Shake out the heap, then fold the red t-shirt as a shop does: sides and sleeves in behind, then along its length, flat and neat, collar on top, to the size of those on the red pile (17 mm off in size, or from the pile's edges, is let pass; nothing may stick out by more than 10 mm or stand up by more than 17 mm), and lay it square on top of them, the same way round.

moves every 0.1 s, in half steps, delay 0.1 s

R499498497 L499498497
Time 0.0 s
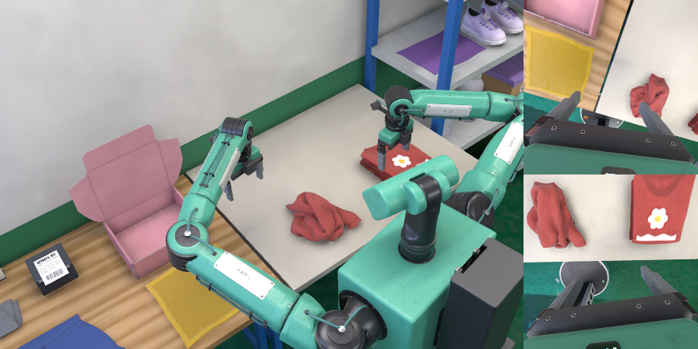C544 R574807576500600499572500569110e665768574 L460802550500600499572500569110e434759461

B500496498
B501484491
B502469483
B503456476
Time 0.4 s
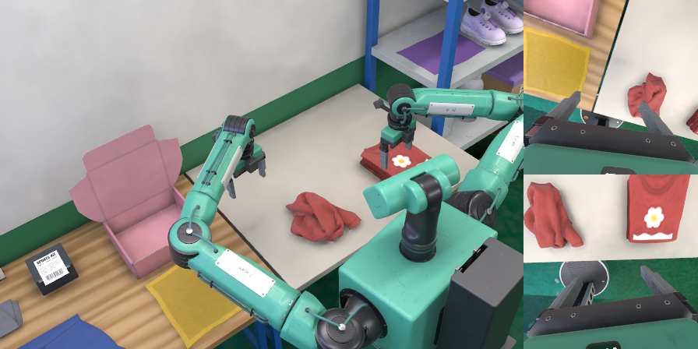C544 R581806579501600500574500567110e673768576 L466802556500600500574500568110e439759469

B504447472
R506500501 L506498501 B504443469
B503444470
B503450473
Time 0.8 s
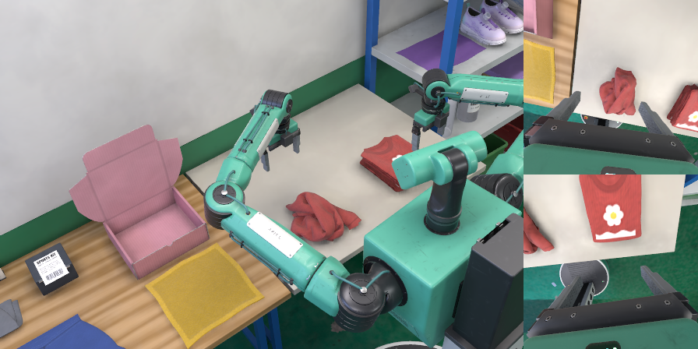C544 R611807597500600499580501560110e702768584 L496802584500600499580501561110e459759499

B503460478
B502473485
B501487493
hold
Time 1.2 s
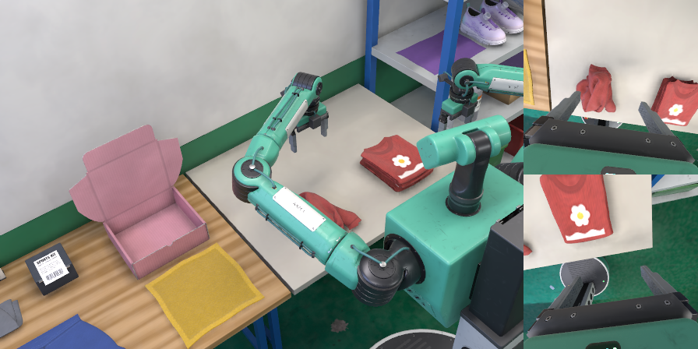C544 R627807604500600499582501557110e715768588 L511802597499600499582501557110e469759512

hold
hold
hold
hold
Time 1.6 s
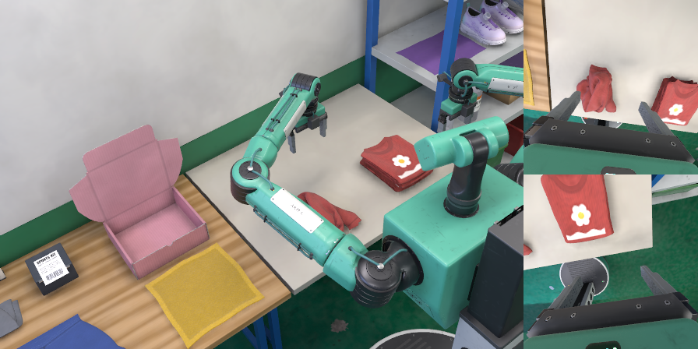C544 R626807604500600499582500557110e716768588 L510802596500600500582500557110e470759513

hold
hold
R465506480500500500496 L479496468500500500497
R432518464500500500492 L461494440500500500493
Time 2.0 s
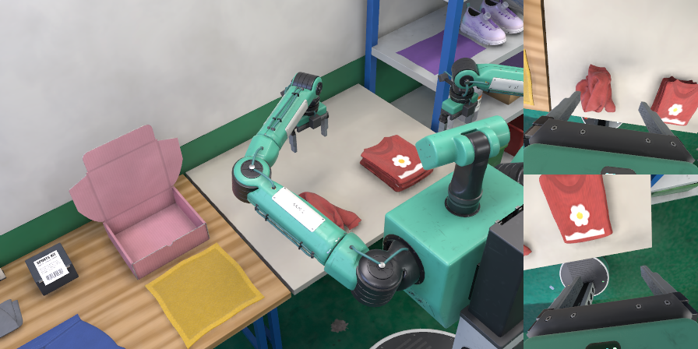C544 R626807604500600499583501556109e716768587 L510802596500600499582501557110e470759513

R416522455 L448494428
R416520455502498501496e425434540 L450496428500500500497
R419520458e418436538 L456494430500500500500
R421522459499500502496e409444537 L456492430500500500497
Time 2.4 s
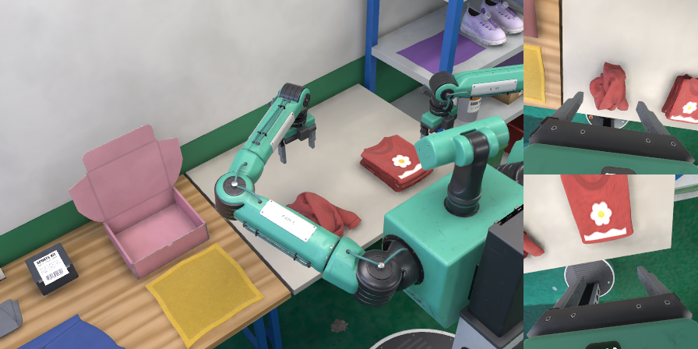C544 R608812595501600500582500557098e703755596 L500801581500600500582501557100e460760500

R419522458e403452537 L453494432
R417522457500500500497e397454535 L453494432500500500496
R417520457e392464531 L453494432
R420520456502500501496e392470525 L453494432500498500497
